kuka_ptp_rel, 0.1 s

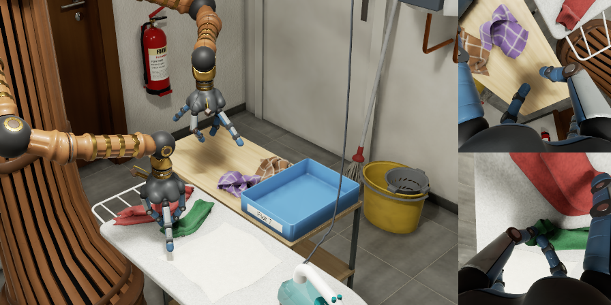R joints 40 65 -108 92 67 -76 16, 627 -143 925, -6 1 -100, 73 69 -4, 1, tips 0 -4 178, 127 0 172, 1 16 176, -129 0 170. L joints 57 68 -104 116 64 -88 143, 568 217 1038, 0 0 -100, -15 -99 0, 34, tips 0 27 179, 146 0 157, 0 -27 179, -146 0 158. Torso joints 559. Base. Camera 1616 -1398 2124, -44 74 -52, 87 50 -2

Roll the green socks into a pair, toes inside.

R: PTP_REL {A1 -0.37, A2 0.08, A3 0.28, A4 -0.53, A5 0.70, A6 -0.66, A7 -0.03}
R: GRIP(0.0)
R: SET_index({index_x -2.6, index_y 0.0, index_z 1.0})
R: SET_ring({ring_x 2.4, ring_y 0.0, ring_z 1.3})
L: PTP_REL {A1 -0.01, A2 0.01, A3 0.00, A4 0.06, A5 -0.02, A6 -0.03, A7 0.06}
L: GRIP(34.2)
